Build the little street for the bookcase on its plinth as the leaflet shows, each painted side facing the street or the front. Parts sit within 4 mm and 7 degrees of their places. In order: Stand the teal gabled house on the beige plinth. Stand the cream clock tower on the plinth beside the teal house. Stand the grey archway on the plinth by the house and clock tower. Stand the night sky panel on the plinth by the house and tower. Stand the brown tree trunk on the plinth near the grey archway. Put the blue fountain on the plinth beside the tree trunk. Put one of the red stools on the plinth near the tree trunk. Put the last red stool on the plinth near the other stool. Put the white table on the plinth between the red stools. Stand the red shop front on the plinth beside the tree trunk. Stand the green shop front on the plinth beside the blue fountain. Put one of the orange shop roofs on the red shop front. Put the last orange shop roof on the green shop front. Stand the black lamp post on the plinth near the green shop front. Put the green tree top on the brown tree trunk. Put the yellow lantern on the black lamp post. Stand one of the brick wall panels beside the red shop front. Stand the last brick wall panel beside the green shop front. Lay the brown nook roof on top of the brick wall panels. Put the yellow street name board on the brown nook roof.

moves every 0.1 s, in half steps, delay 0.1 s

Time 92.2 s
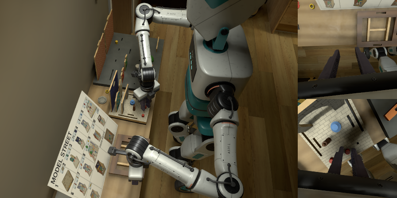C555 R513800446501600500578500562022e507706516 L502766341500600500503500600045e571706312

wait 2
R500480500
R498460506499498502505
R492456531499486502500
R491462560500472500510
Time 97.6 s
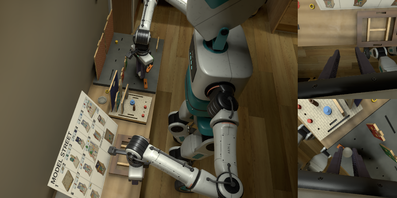C555 R506779482500600501440499580027e522693554 L502766341500600500503500600045e571706312

R513504403497464500500e457500412
R513512403498464499500e461510410
R513516403499464502500e467516409
R515520405499464502500e474516410
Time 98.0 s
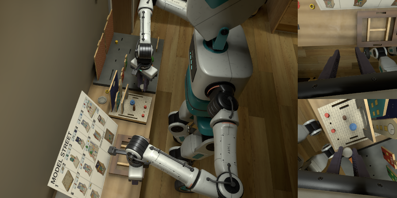C555 R509780461500600502420499561027e512692535 L502766341500600500503500600045e571706312

R513524406497466500500e481518410
R512532422498472499500
R508536441499478502500
R505536466499488502500
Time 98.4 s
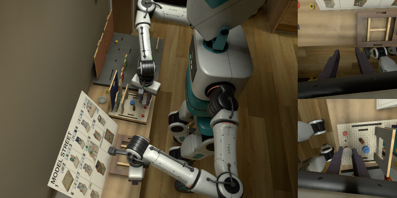C555 R512787442500600502408499540027e507697515 L502766341500600500503500600045e571706312

R502530487
R498518499
hold
hold
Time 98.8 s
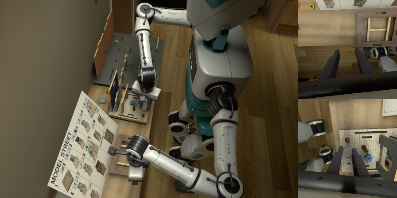C555 R512792439499600501407499537027e507701510 L502766341500600500503500600045e571706312

hold
R500502500
R502506501
R502508501
R500510500
R500510500
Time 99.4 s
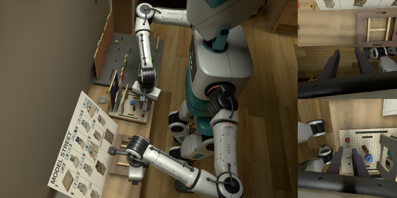C555 R512793439499600501407499537027e507701510 L502766341500600500503500600045e571706312

R499510502
R500510500
R500510500498498499500
R500510500
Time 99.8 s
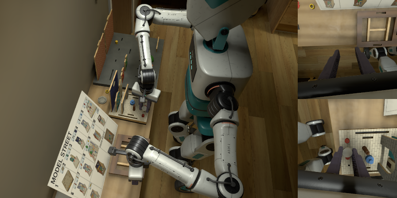C555 R512795439499600501407499537027e507703510 L502766341500600500503500600045e571706312

R500510500
R500510500
R500510500
R500508500
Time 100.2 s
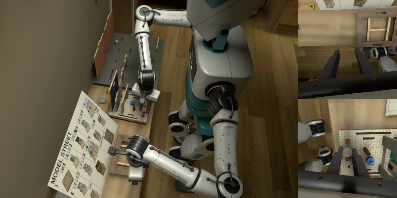C555 R512797439500600500407500536027e506704510 L502766341500600500503500600045e571706312

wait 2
R500502500
R500502500500500500510
hold
R500500500
R500500500
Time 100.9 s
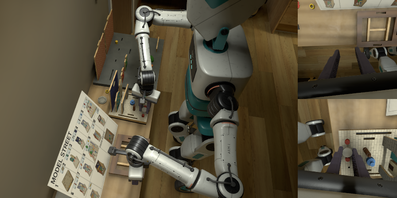C555 R512798439499600500407499536035e506705510 L502766341500600500503500600045e571706312

hold
hold
R500480500
R499456502500502500500e502470504
R496436505500510500500e503458512
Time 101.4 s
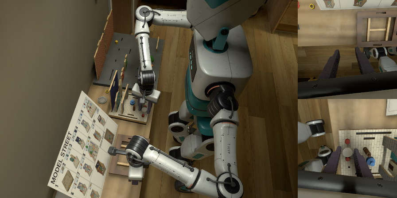C555 R512796439500600500407500536037e507704510 L502766341500600500503500600045e571706312

R495426511500518500497e505458521
R491438516500526500500e505466524
R488462521500534500500e505476524
R486478522500538500500e505482524
